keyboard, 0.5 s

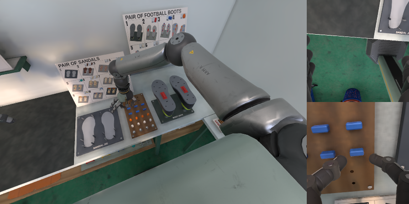R -169 620 432, -3 100 -1, -94 -4 -35, 32, tips 0 -25 145, 23 102 129, 0 24 146, -23 102 129. L -538 328 145, 0 100 0, 93 0 36, 126, tips 0 76 145, 23 -74 147, 0 -74 147, -23 -74 147. Base. Head -21 53. Camera 661, 0 80 60, 100 0 0

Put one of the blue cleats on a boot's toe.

R> d1 f19 w1
